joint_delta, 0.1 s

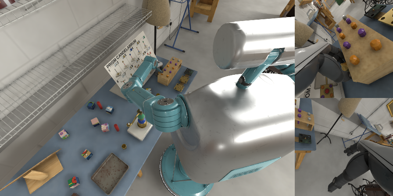R joints 37 60 -21 126 48 -86 41, 479 -316 201, 0 0 -100, 100 0 0, 96, tips 15 -12 123, 21 106 124, 4 106 125. L joints 64 24 -66 67 59 -48 -3, 618 110 31, 0 0 -100, -77 64 0, 34, tips 15 -22 124, 24 -71 126, 7 -71 125. Torso joints 282. Base. Camera -146 346 875, 55 -10 -83, -22 -97 -3

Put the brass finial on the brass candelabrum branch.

L500500500500500500500492t500496500i500506500m500505500
